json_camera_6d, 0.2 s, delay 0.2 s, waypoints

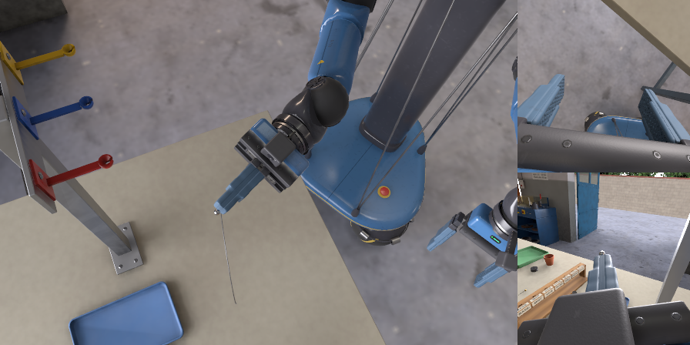R -45 41 608, -65 67 -35, -71 -70 -1, 0. L 374 166 840, -33 62 71, -77 -62 18, 94. Camera 943, 4 -39 -92
{"right": {"position": [-0.045, 0.041, 0.608], "rotation": [0.257, -0.242, -0.935, -0.712, -0.702, -0.014], "gripper": 0.000}, "left": {"position": [0.374, 0.166, 0.840], "rotation": [-0.549, 0.489, -0.678, -0.768, -0.615, 0.178], "gripper": 0.094}}

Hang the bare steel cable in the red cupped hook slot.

{"right": {"position": [-0.079, 0.011, 0.540], "rotation": [0.342, -0.392, -0.854, -0.560, -0.815, 0.150], "gripper": 0.000}, "left": {"position": [0.374, 0.166, 0.840], "rotation": [-0.549, 0.489, -0.678, -0.768, -0.615, 0.178], "gripper": 0.094}}
